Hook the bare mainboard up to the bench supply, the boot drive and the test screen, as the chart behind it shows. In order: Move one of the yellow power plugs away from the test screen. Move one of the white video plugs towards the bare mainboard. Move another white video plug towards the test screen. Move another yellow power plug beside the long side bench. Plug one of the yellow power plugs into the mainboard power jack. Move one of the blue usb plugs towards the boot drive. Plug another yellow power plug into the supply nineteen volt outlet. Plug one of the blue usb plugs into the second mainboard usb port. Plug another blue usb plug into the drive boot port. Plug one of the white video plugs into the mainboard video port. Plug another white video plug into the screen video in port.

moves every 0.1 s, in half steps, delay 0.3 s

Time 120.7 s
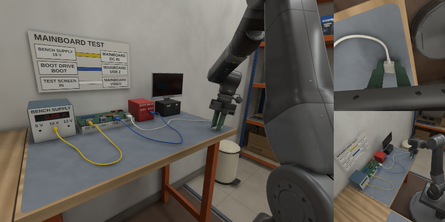C515 R557564419480597490545500411021e557451351

R499490496500504500491
R499472498498510501491
R497456503499518502500
R490448509499526502500
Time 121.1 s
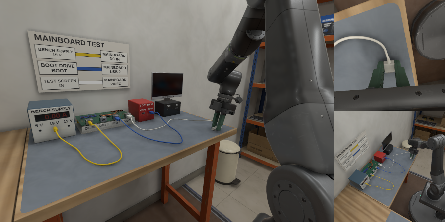C515 R557564419480598491545500411019e557451351

R483448520499532502500
R475454528499536504500
R471464536499536504500
R467472542499536504500
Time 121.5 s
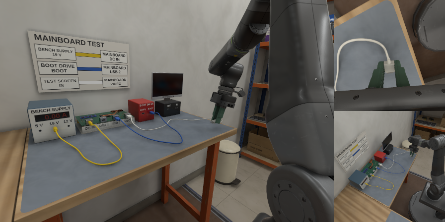C515 R555554421477597493530500405019e557449347

R463480545499536504500
R464486547501536504500
R464492547501536504500
R462496547501538504500
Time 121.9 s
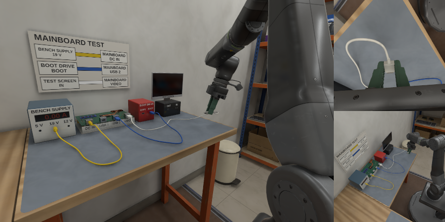C515 R548547431473596500499499400019e555450347

R462500547503538503500
R462504547503536503500
R462508547504536505500
R463512545502536506500
